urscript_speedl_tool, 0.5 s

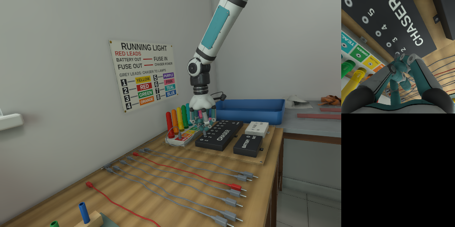R 110 246 653, 0 100 0, -65 0 -76, 18, tips 0 29 99, 7 -3 144, 6 -9 116, -6 -10 116, -10 1 146. Base. Camera 319, -3 24 97, 99 13 0

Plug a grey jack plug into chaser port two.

speedl(in_tool([0.004, -0.004, 0.017, 0.00, -0.01, 0.00]), a=5)
rq_move(224)
set_thumb([0.000, 0.000, 0.000])
set_index([0.003, 0.000, 0.005])
set_middle([0.000, 0.000, 0.000])
set_ring([0.000, 0.000, 0.000])
set_little([0.000, 0.000, 0.000])
set_base([0.000, 0.000, 0.000])
